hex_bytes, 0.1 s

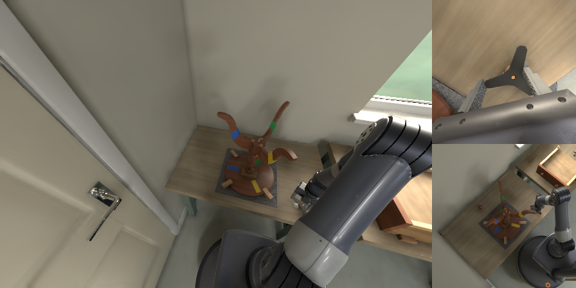R 437 752 280, 0 100 0, 70 0 -71, 72. Base. Camera 785, 0 74 67, 100 0 0

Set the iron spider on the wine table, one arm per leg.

8067FB7A28008008006E7800800800
